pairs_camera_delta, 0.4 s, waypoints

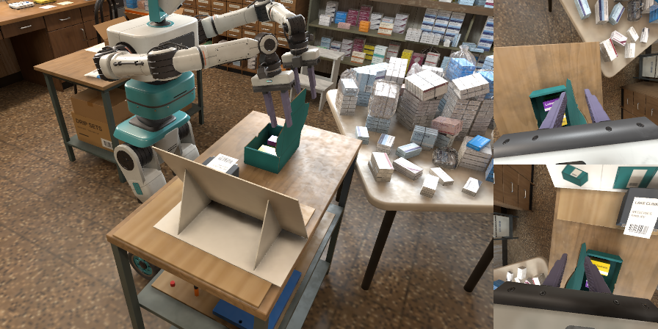R 115 -137 1215, 23 86 45, -86 -3 51, 43. L 228 -262 1400, 23 86 45, 86 4 -51, 45. Base. Camera 811, 3 -81 -58

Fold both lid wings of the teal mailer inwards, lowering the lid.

R: position x=-1 y=+30 z=+21 rotation rx=+0.6 ry=-0.3 rz=+1.1 grip=-6 | L: position x=+1 y=+30 z=+20 rotation rx=+0.5 ry=-0.2 rz=+1.2 grip=-11 | base forward=+0 left=+0 turn_left=+0.0
